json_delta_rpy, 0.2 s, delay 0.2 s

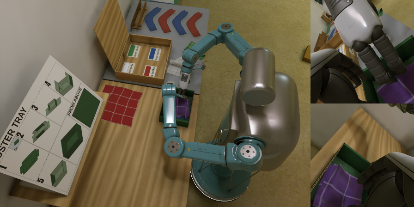R 399 -165 121, 0 1 -100, 14 99 1, 44, tips 15 18 124, 21 76 125, 4 76 125. L 468 -133 121, 1 -2 -100, -19 98 -2, 44, tips 15 -18 124, 21 -76 125, 4 -77 125. Base. Camera 362 618 1256, 13 -50 -85, -97 -25 0

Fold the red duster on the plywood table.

{"right": {"position": {"x": 19.2, "y": 0.7, "z": 1.3}, "rotation": {"roll": 0.4, "pitch": 0.2, "yaw": -7.7}, "grip": 0.48}, "left": {"position": {"x": 14.3, "y": 19.4, "z": 2.6}, "rotation": {"roll": -0.2, "pitch": -0.2, "yaw": 7.2}, "grip": 0.49}}
